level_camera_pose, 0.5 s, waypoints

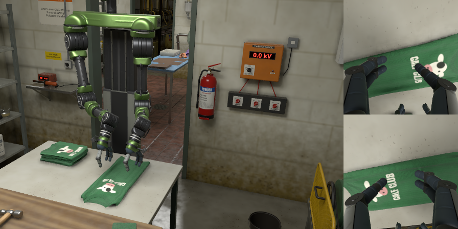R -339 867 1622, 0 100 1, 37 -1 93, 59, tips 0 -39 145, 12 38 147, -12 38 147. L -175 862 1573, -1 100 0, -59 0 -81, 60, tips 0 39 145, 12 -38 147, -12 -38 147. Base. Camera 1768, 1 33 94, 100 -4 0
R415717656500600501537499593059t500500500i500500500m500500500 L456716643499600500441500419060t500500500i500500500m500500500 B500500500

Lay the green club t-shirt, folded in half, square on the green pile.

R419729654499600500531500595060i500501500 L451728644500600500466500406060m500499500
